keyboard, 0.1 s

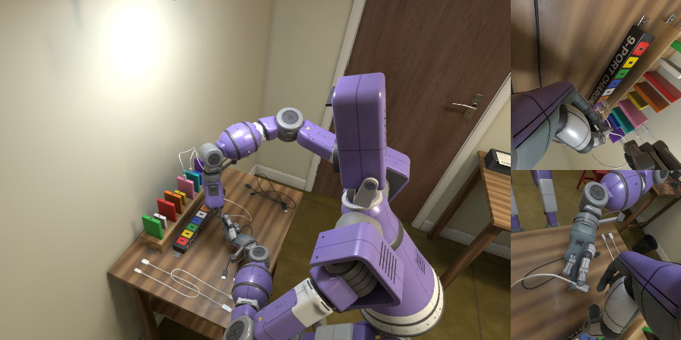R -70 885 779, -6 95 32, 18 32 -93, 13, tips 18 27 106, 17 67 107, 7 43 74, -10 40 66. L -37 924 763, -45 -40 80, 23 -92 -33, 1, tips 15 -37 124, 24 -52 126, 6 -53 125, -10 -42 56. Base. Camera 1049, 5 66 75, 100 -8 0

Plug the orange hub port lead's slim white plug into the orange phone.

R> d7 f1 w9 k1 e2 x1 L> a2 r2 i1 q1 l2 x1
